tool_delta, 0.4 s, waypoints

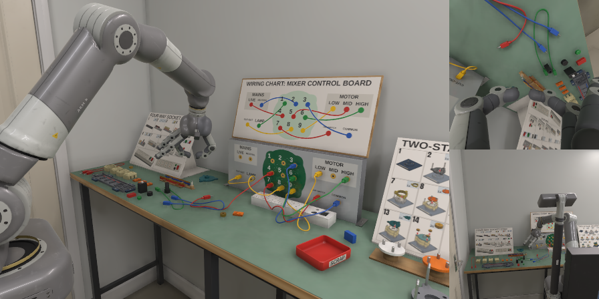R -120 265 1067, -14 94 30, -99 -11 -10, 16, tips 0 -21 158, 30 124 157, 0 18 160, -30 125 156. Base. Camera 416, 0 22 98, 100 1 0

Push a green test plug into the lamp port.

R495541497490514471500t500500501i500500500m500500500r500501499 B500500500
